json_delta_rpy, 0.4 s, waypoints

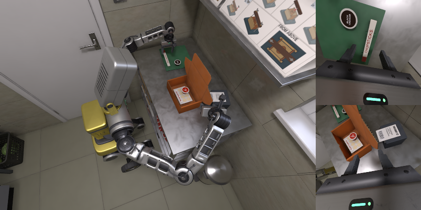R 531 -184 208, 32 63 -71, 89 -45 0, 56. L 549 393 104, 1 4 -100, -99 16 0, 69. Base. Camera 129 -431 933, 18 43 -88, 93 -38 0

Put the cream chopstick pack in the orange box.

{"left": {"position": {"x": 0.2, "y": 0.2, "z": -75.3}, "rotation": {"roll": 0.0, "pitch": 0.0, "yaw": -1.0}, "grip": 0.31}}
